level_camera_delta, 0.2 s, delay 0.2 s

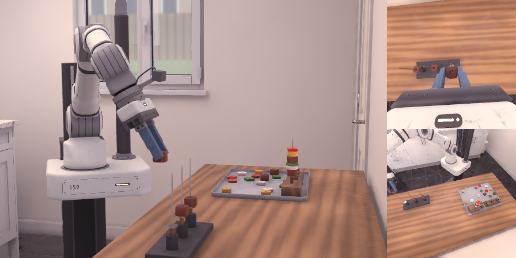R -74 199 1197, 48 87 -11, -23 1 -97, 29. Base. Camera 432, 0 12 99, 100 0 0

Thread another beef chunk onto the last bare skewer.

R525514496500500500499 B500500500
